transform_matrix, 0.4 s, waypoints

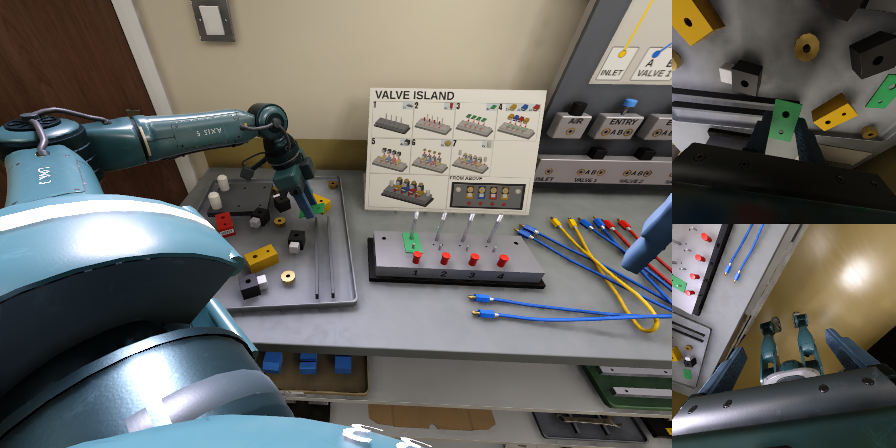R 348 -51 1206, 0 0 -100, 0 -100 0, 110. L 411 476 968, 24 -22 -94, 74 67 3, 33. Base. Head 46 40. Camera 88 61 1355, 54 55 -64, 72 -70 0
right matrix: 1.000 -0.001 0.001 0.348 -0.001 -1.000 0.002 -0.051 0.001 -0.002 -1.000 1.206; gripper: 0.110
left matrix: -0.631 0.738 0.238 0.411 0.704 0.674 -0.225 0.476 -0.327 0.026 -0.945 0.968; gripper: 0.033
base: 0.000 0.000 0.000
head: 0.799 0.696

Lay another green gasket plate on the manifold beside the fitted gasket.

right matrix: 1.000 -0.001 0.001 0.349 -0.001 -1.000 0.002 -0.051 0.001 -0.002 -1.000 1.206
left matrix: -0.273 0.947 0.172 0.447 0.940 0.300 -0.162 0.404 -0.205 0.117 -0.972 1.009; gripper: 0.000
head: 0.797 0.696
